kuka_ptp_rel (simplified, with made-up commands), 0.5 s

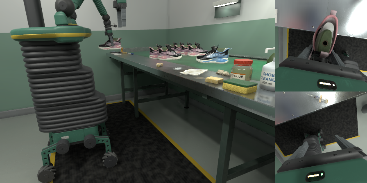R joints 10 4 2 122 0 54 -7, 383 -242 1066, 0 0 -100, 0 -100 0, 110. L joints 39 34 0 110 10 30 -49, 421 457 924, 15 1 -99, -2 -100 -1, 69. Torso joints 670. Base. Camera 129 -1395 989, 27 92 -30, 96 -29 -4

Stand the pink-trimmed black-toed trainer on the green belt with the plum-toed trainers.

R: PTP_REL {A1 0.33, A2 -0.75, A3 -0.25, A4 0.87, A5 0.23, A6 -0.31, A7 -0.71}
L: PTP_REL {A1 0.24, A2 -0.80, A3 0.15, A4 1.13, A5 0.12, A6 -0.55, A7 -0.27}
L: GRIP(59.1)
SET_base({forward 149.8, left -9.5, turn_left 5.73})
